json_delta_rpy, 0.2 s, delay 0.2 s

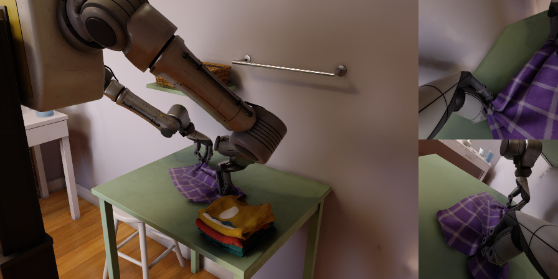R 559 -145 16, 1 3 -100, 37 93 4, 0, tips 17 43 133, 26 49 134, 5 53 134, -11 51 132. L 685 62 26, -3 2 -100, -83 56 4, 0, tips 19 -51 131, 27 -62 136, 5 -58 135, -11 -53 131. Base. Camera -352 -831 662, 72 59 -36, 64 -77 0

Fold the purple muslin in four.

{"right": {"position": {"x": -0.5, "y": 0.4, "z": 4.4}}}
